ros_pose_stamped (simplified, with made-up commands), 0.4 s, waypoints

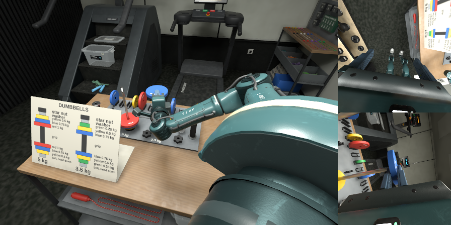R 522 -486 266, 74 -67 0, 0 0 100, 14. L 548 179 496, 0 0 -100, 0 -100 0, 110. Base. Head -49 39. Camera 87 -65 657, 51 -59 -63, -75 -66 0
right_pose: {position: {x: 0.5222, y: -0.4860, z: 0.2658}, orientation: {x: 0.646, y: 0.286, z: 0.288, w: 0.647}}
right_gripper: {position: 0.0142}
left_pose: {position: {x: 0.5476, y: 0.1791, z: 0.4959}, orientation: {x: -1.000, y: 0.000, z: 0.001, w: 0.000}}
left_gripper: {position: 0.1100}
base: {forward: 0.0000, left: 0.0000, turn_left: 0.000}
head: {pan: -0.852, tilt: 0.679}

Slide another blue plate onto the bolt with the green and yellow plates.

right_pose: {position: {x: 0.5224, y: -0.4858, z: 0.1207}, orientation: {x: 0.643, y: 0.285, z: 0.289, w: 0.650}}
right_gripper: {position: 0.0001}
left_pose: {position: {x: 0.5469, y: 0.1796, z: 0.4964}, orientation: {x: -1.000, y: 0.000, z: 0.000, w: 0.000}}
base: {forward: 0.0002, left: 0.0001, turn_left: 0.000}
